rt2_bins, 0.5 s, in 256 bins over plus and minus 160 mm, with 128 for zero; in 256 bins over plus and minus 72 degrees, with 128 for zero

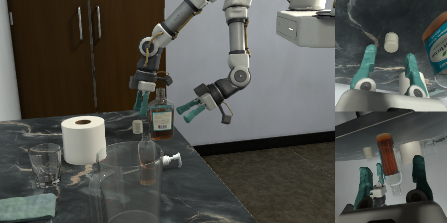R 468 160 74, 83 25 -50, -29 96 0, 72. L 606 110 75, 19 9 -98, -40 92 0, 50. Camera 419 1305 417, 8 -96 -28, -100 -8 -2

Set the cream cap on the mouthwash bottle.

0 138 126 124 128 128 128 0 129 129 118 128 128 128 78
